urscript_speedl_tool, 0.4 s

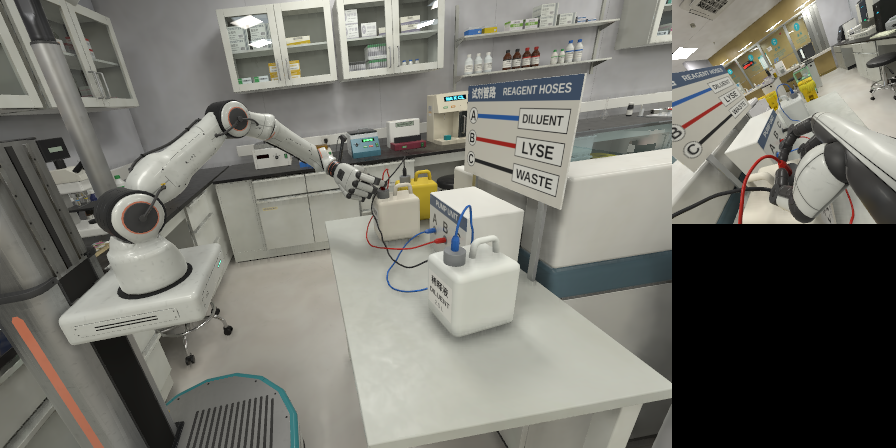R 144 305 1034, 89 45 -7, -7 0 -100, 0, tips 27 50 154, 33 80 157, 9 64 89, -15 60 80, -31 60 73. Base. Camera 495, -4 38 92, 99 11 0

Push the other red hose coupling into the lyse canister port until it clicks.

speedl(in_tool([0.000, -0.002, 0.000, 0.00, 0.00, 0.01]), a=5)
rq_move(255)
set_thumb([0.001, -0.010, 0.005])
set_index([0.001, 0.003, 0.000])
set_middle([0.000, 0.000, 0.000])
set_ring([0.001, 0.002, -0.002])
set_little([0.000, 0.000, 0.000])
set_base([0.000, 0.000, 0.000])
